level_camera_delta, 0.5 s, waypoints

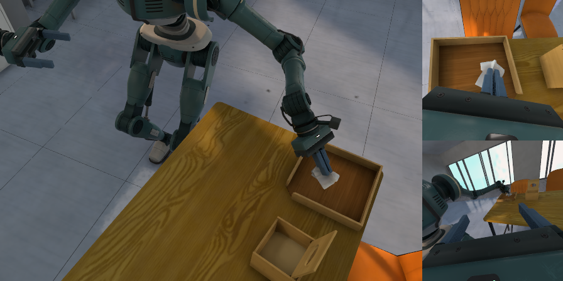R -417 558 781, 99 7 -10, -10 2 -99, 110. L 322 785 543, 45 71 -54, -77 1 -63, 3. Camera 1618, 0 77 64, 100 0 0

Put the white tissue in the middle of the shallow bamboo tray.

R500500500 L535551510501495500502
